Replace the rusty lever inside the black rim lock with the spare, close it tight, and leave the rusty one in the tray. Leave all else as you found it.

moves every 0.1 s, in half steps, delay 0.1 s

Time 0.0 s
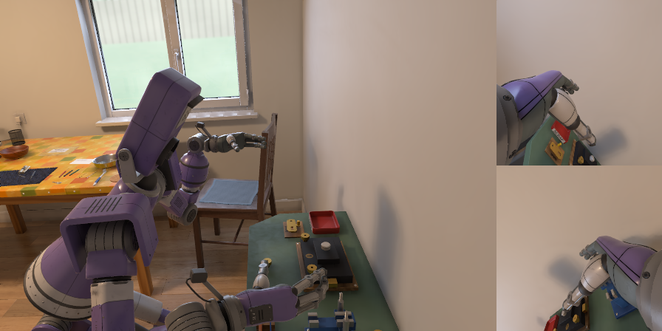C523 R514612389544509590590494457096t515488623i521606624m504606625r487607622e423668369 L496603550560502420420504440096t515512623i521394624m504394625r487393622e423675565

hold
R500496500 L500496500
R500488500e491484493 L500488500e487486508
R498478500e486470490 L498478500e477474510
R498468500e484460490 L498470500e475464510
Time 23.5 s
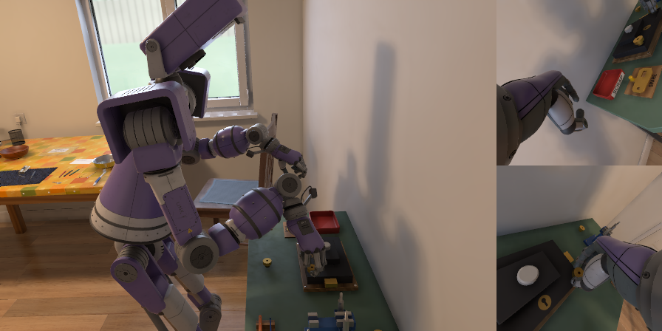C523 R533655445500600500546500411018t515531624i524563625m506564624r490540561e458630432 L537638549534594504423525559009t517470606i518436607m506456574r490460566e434616583

R497500496502386500500t500521493i498490497m500491497
R500500498502384500500t500520493m500492497r500501497e475448360
R500500498500384500500t500519494i499490497m500494498r500501498
R500500498500384500500t500517495i499491498
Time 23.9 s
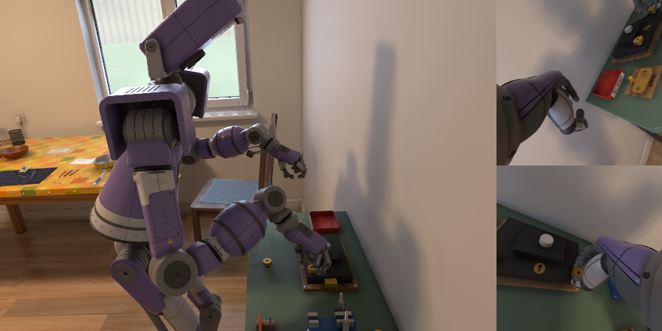C523 R532655444500600500596500472018t515531624i523564625m506563624r490541558e450623406 L536638549534594504423525559009t517470606i518436607m506456574r490460566e434616583

R500500500502382502500t499516495m500495498r500501499
R500500500502388502500t499515495i499492497
R500500498502392502500t499513496i499493498m500495498
R502500498502394502500t500512496i499494498m500495498
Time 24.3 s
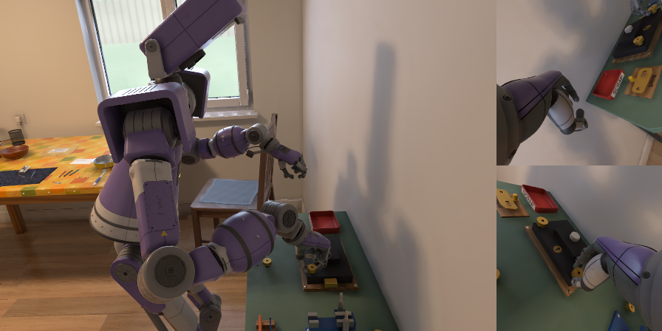C523 R532655444500600499585501553018t514531624i524563625m506564625r490543556e455606384 L537638548534594504423525559009t517470606i518436607m506456574r490460566e434616583

R502500498502400502500t501515496i498493498m500494498
R502500498502396500500t501516495i498492497m500493498
R502500500502388500500t501518494i498490497m500493497
R502500500502384502500m500492497
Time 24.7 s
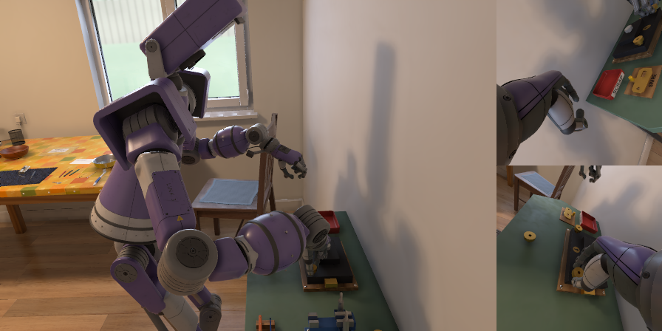C523 R532655444500600499526501597018t514531624i524564625m506564625r490543556e468597381 L537638549534594504423525559009t517470606i518436607m506456574r490460566e434616583

R502500502500382502500t500516495i499491497m500493497
R502500502500386502500t500507498i500496499m500497499
R502500502500386502500t500499500i500501500m500501500
R500498502500416502500m500501500
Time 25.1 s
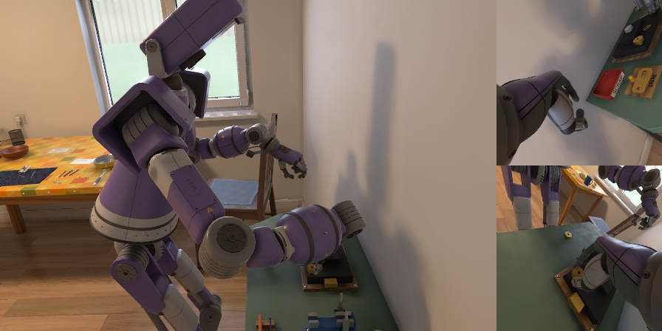C523 R533655444500600500446500584018t514531624i524564625m506564624r490543556e485598393 L537638549534594504423525559009t517470606i518436607m506456574r490460566e435616583

R500498502498462500500t500499500i499502500m500502500
R500500500498524500500t500499500i500502500m500503500
R498498500500578500500t500497500i500504500m500504500
R498498498500608500500t500497500m500502500e426504433
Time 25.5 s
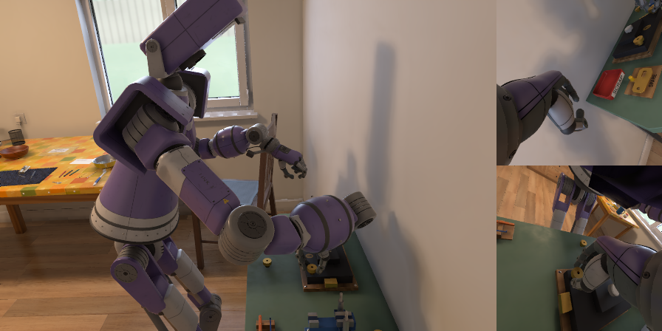C523 R533655444500600500424500565023t515528624i523566625m506567624r490543556e491597398 L537638549534594504423525559009t517470606i518436607m506456574r490460566e434616583

R498498498500614500500
R500498498500618500500t500498500r500499504
R500498500500614500500m500501501r500498506
R498498502502614500500m501501501r500497507e418500463
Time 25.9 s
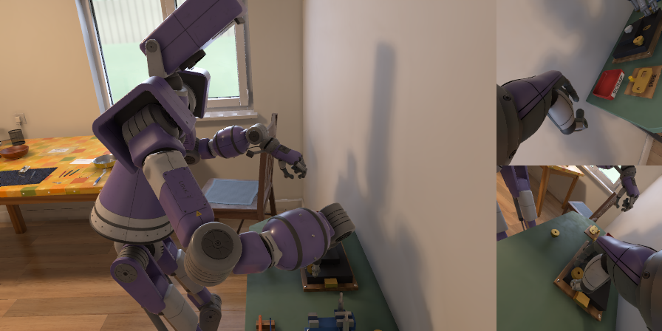C523 R533654444500600499495501600029t515525624i524569625m506569624r490542557e474598385 L537638549534594504423525559009t517470606i518436607m506456574r490460566e434616583

R499498504502614498500r500499505e411538496
R499500504502616498500r500500504e405572531
R498500502500616498500e419584558
R500500498500618498500
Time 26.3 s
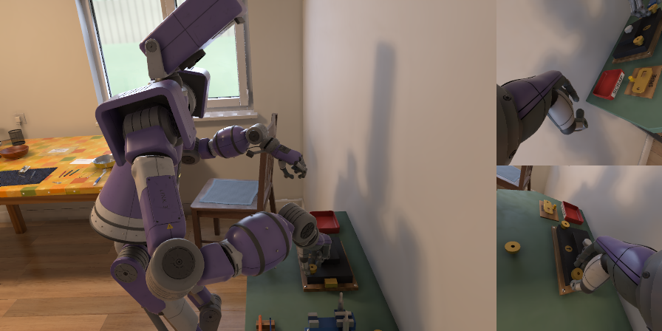C523 R532654444499600500569501572030t514525624i524569625m507570625r490540564e457604383 L537638548534594504423525559009t517470606i518436607m506456574r490460566e434616583

R502500498500618498500r500500501
R502500500498618500500
R502498502498618500500
R500500502498616500500
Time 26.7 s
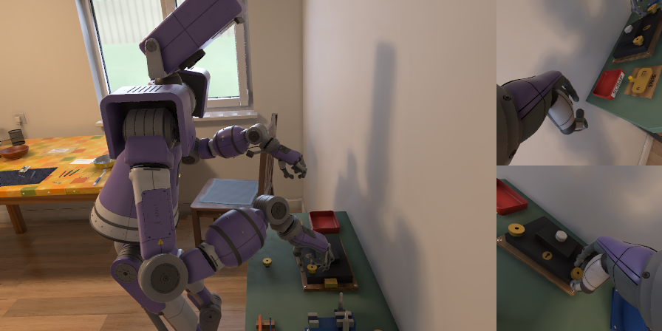C523 R532654444499600501600501496030t515525624i524569625m507570625r490540566e447622403 L537638548534594504423525559009t517470606i518436607m506456574r490460566e434616583

R498502502498616500500t500501500i500499500m500499500e532536631
R498502502498616500500t500504500i500495500m500495500
R502502502496614501500m500495500e557506617
R501502504498582502500t500504500i500495500m500495500
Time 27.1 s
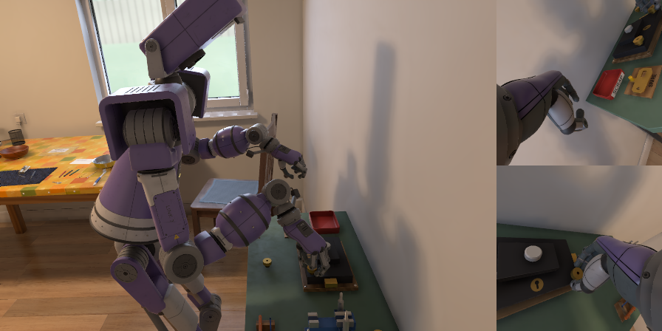C523 R532654444500600501564501423028t515526624i524568625m507568625r490540566e452630430 L537638549534594504423525559009t517470606i518436607m506456574r490460566e434616583

R501500504498540502500t501501500i500499500m500499500
Rt501511497i499495498m499494497r500500499
Rt503523492i498489496m499488495r500500497
R498500500500498500500t503529489i498486495m499486494
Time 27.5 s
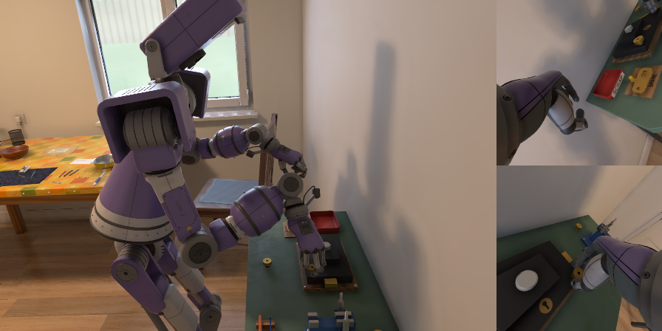C523 R533655444500600501531501405021t515529624i524564625m506565625r490540566e458630441 L537638549534594504423525559009t517470606i518436607m506456574r490460566e434616583

R500498500500466500500t503528489i498486495r500500497
R500498498500422500500i498485495m500486494r500500497e460502419
R500498498500394498500t502525491i498486496m500487495
R500498498500384498500t502524491i498488496m500489495r500500497
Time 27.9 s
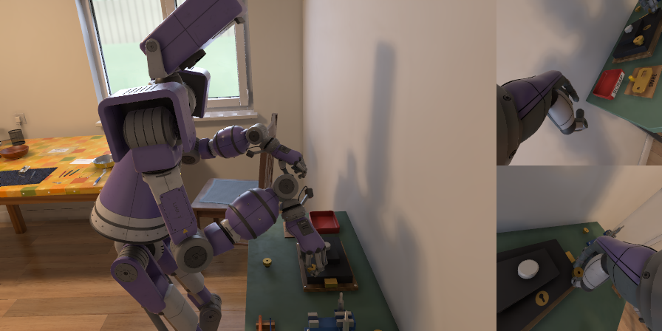C523 R533655445499600500555501416017t515531624i524563625m506563625r490540562e454630434 L537638549534594504423525559009t517470606i518436607m506456574r490460566e434616583

R500500500500384500500t501521492i498490497m500490496e469464363
R500500498500382500500t501517494i499492497m500492497r500501497
R500500498502386500500t500514496i499493498m500494498
R500498500502384502500t500513496i499494498m500495498r500501498
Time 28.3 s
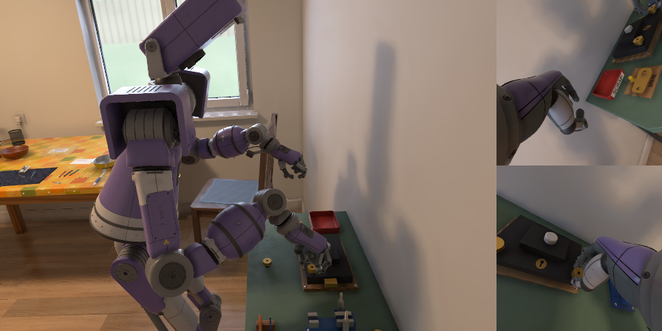C523 R532655444500600499599500485018t515530624i523563625m506563625r490541559e448623406 L537638549534594504423525559009t517470606i518436607m506456574r490460566e434616583

R500500500502386502500r500501498
R500500500502386502500i499493498
R500500498504388501500t500515496m500493497r500501499
R502500498504390501500t501517495i499491498m500491497
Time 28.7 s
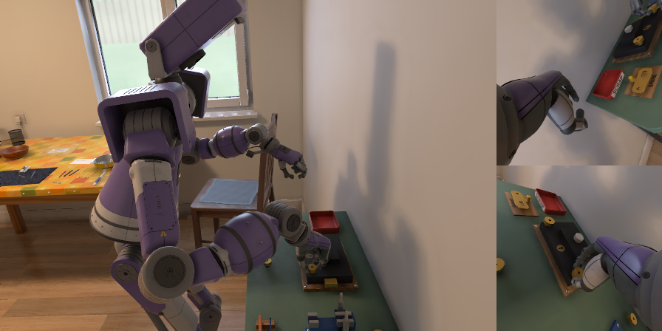C523 R532655444500600499577501564018t515530624i523563625m506564625r490542556e455606384 L537638548534594504423525559009t517470606i518436607m506456574r490460566e434616583

R502498498502390500500
R502500500502386500500
R502500500502382500500t501515495
R500500500500382500500t500513496i498492497m499493497
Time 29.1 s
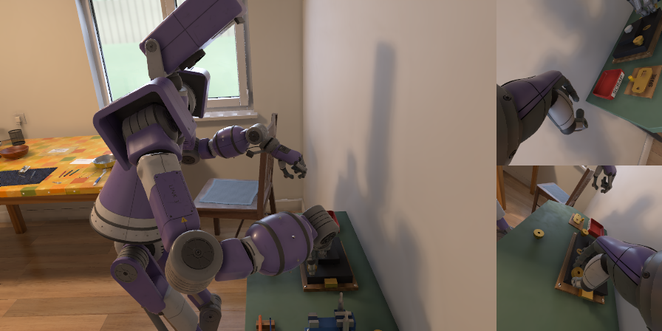C523 R533655444500600500508500600018t515531624i524563625m507564625r490543556e470600384 L537638549534594504423525559009t517470606i518436607m506456574r490460566e434616583

R500500502498384500500t500506499i499496499m500496499
R500500502498384502500t499500500i501500500m501500500
R502498500498412502500t500499500i501501500m501501500
R500498500498458500500t500499500i500502500m500502500
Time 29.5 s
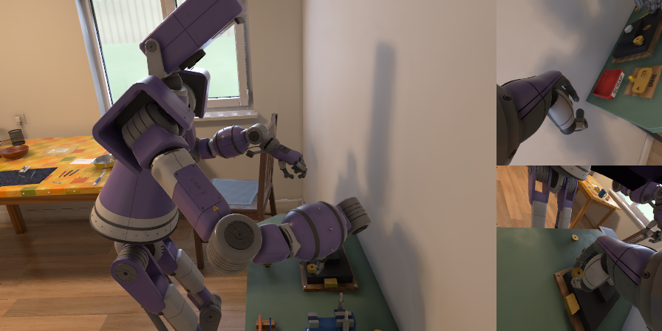C523 R533655444500600501431500572020t515529624i524564625m507564625r490543556e488599397 L537638549534594504423525559009t517470606i518436607m506456574r490460566e434616583

R500500500500518500500t500499500i499502500m500502500
R498500500500574500500t500497500i499503500m500503500
R498500498500606500500t500495500i500504500m500504500r500499504
R498496498500614500500t500496500r500499505
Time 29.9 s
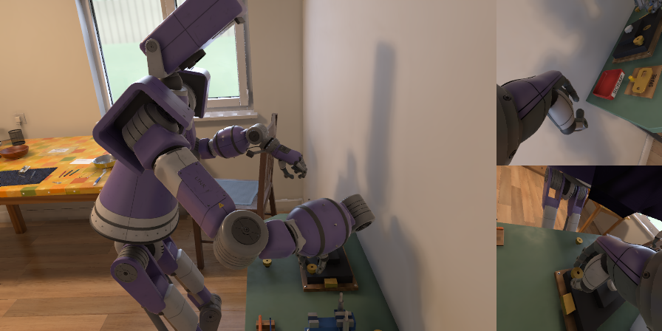C523 R533654444500600500435500576024t515527624i524567626m507567626r490543556e487599396 L537638549534594504423525559009t517470606i518436607m506456574r490460566e434616583

R500496500500616500500t500498500i500502500r500499506
R500498500500616500500r500499505
R498500500502614498500r500499505
R498498502502610498500e419516481
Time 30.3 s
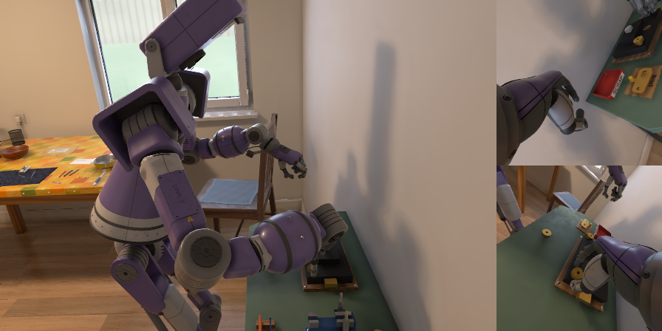C523 R533654444499600499513501599031t515524624i524570626m507570626r490541562e470600384 L537638549534594504423525559009t517470606i518436607m506456574r490460566e434616583

R499498504502612498500e423540511
R499500504500614498500
R500498502500616498500
R502498502500618498500e453590597
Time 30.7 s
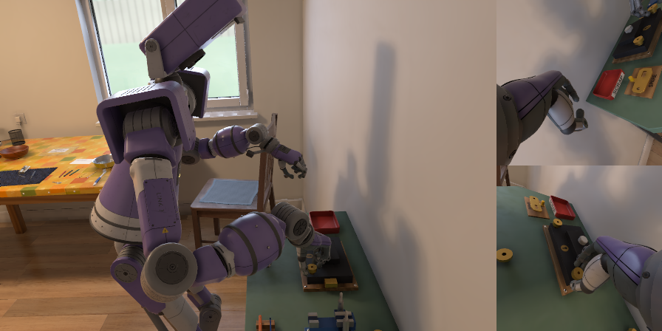C523 R532654444499600500586501551031t515524624i524570626m507570626r490541566e451611389 L537638549534594504423525559009t517470606i518436607m506456574r490460566e434616583

R502498500500616498500
R500500500500618498500
R500498502498618498500
R500500502498618500500e531542637
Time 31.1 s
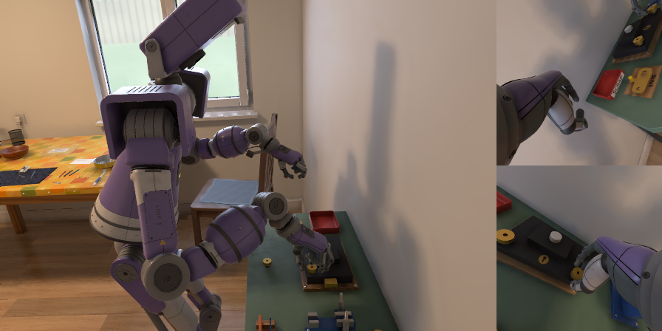C523 R532654444500600501598500480031t515524624i524570626m507570626r490541566e447624408 L537638549534594504423525559009t517470606i518436607m506456574r490460566e434616583

R500502502498616502500t500505500i500494500m500494500e551522618
R502502502498614500500
R501500504498590500500t500505500i500494500m500494500
R499498504498546500500t501500500i500499500m499499500
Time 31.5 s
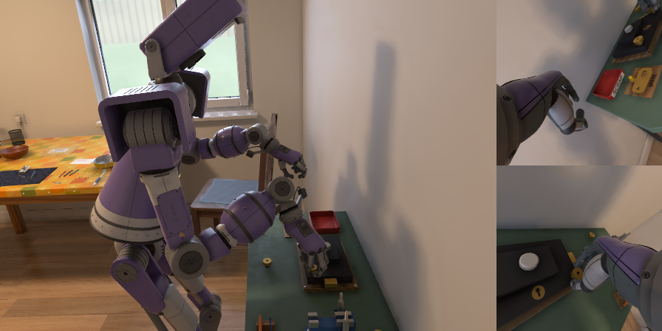C523 R533655444500600501550501414024t515527624i524566626m507565626r490541566e455630434 L537638548534594504423525559009t517470606i518436607m506456574r490460566e434616583

R498500502498514502500t501508498i499496499m499496498
Rt502517495i498491497m499491496r500500497
Rt502520493i498490496m500490495
R500500500500476500500t501514496i499492497m500493497r500500497e490500469
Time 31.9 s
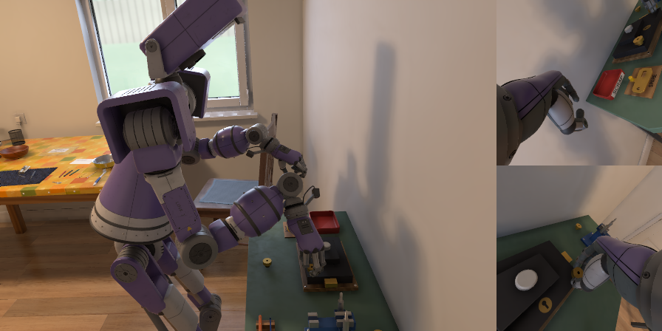C523 R532655445500600500532500405019t515530624i524564626m506564625r490541565e458630440 L537638548534594504423525559009t517470606i518436607m506456574r490460566e434616583

R500498498500430500500t501513496r500500497
R500498498500396500500t501514495i499491497m500492497
R500498498500386498500t501516495r500500497e454482373
R500498500502386500500t501518494i498490497m500492497r500501497
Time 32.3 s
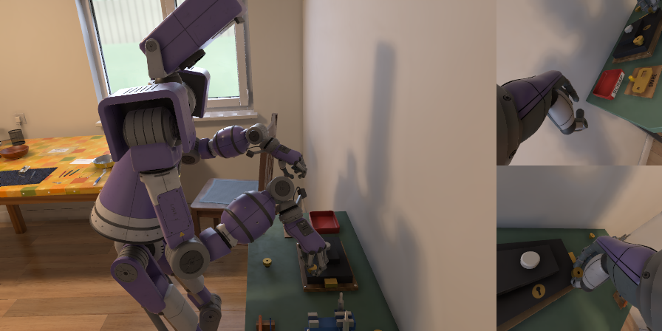C523 R532655444499600500575500433018t516530624i524563625m506563625r490541560e451629421 L536638549534594504423525559009t517470606i518436607m506456574r490460566e434616583

R500498500502382500500t501521493i498489497m499491496
R500498500502382500500r500501498
R500498500502382500500r500501498e516412367
R500500500502386500500t501519493
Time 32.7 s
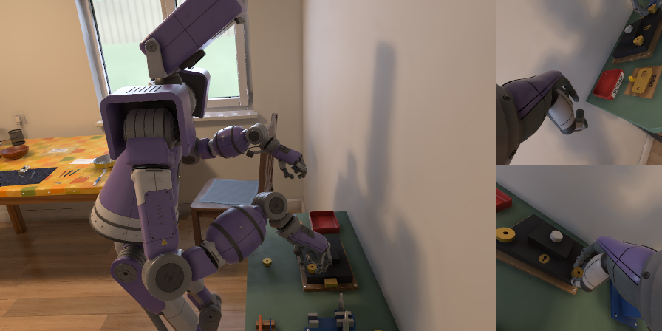C523 R532655444499600499600501502017t516531624i524564625m505563625r490542558e448620400 L537638548534594504423525559009t517470606i518436607m506456574r490460566e434616583

R500500500502386502500
R500498500504386501500t501517494i499491497m501492497r500501499
R502498498504394501500t501516495
R502498498502394500500m501493497
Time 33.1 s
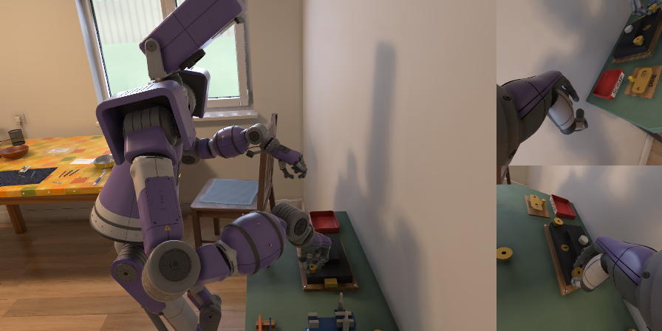C523 R532655444499600499566501575018t515531623i524563625m505563625r490543556e459602381 L537638548534594504423525559009t517470606i518436607m506456574r490460566e434616583

R500498500502390500500t500515495
R500500500502386500500i498491497
R500498500502384500500
R500498502500386500500t500509498i499495499m500495499
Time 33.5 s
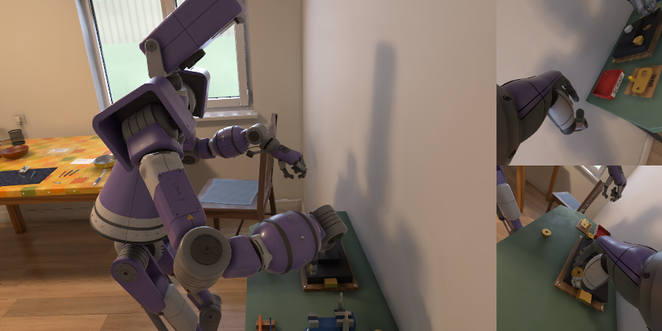C523 R533655444500600500492500600018t515531623i524563625m506564625r490543555e474599386 L537638549534594504423525559009t517470606i518436607m506456574r490460566e434616583

R500498502500382500500t500502500i500499500m500499500
R500498500498400500500t501500500i500501500m500501500
R500498500498444500500t500499500i500502500m500502500
R500500500498500500500t500499500i500502500m500502500
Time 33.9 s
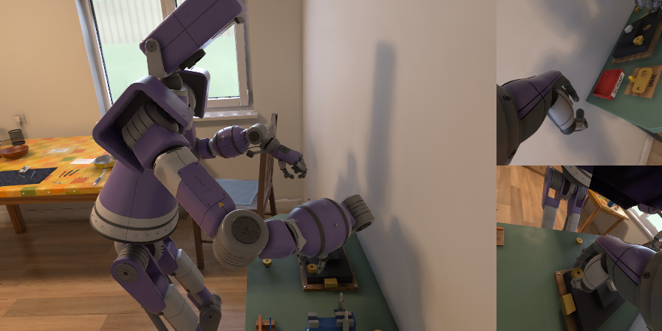C523 R533654444500600500420500560021t515529624i524565625m506565625r490543555e492598399 L537638549534594504423525559009t517470606i518436607m506456574r490460566e434616583

R500500500500558500500t500498500i500502500m500503500
R498500498500598500500t500497500i500503500m500503500
R498498498500614500500
R498498498500614500500t500498500i500502500m500502500r500499503e412498433
